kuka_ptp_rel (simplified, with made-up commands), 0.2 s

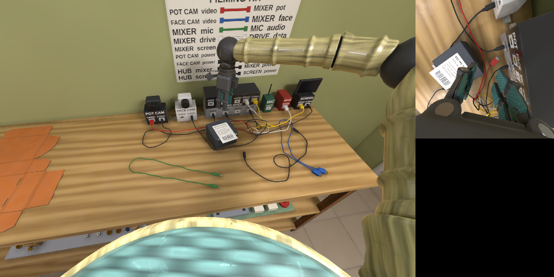R joints 108 29 72 95 -76 -80 -5, 778 -40 163, 0 0 -100, 92 -40 0, 42. Torso joints 689. Base. Head 3 48. Camera 129 4 635, 67 3 -75, 5 -100 0

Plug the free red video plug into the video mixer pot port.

PTP_REL {A1 -0.32, A2 0.66, A3 0.28, A4 0.27, A5 -0.37, A6 -0.17, A7 -0.79}
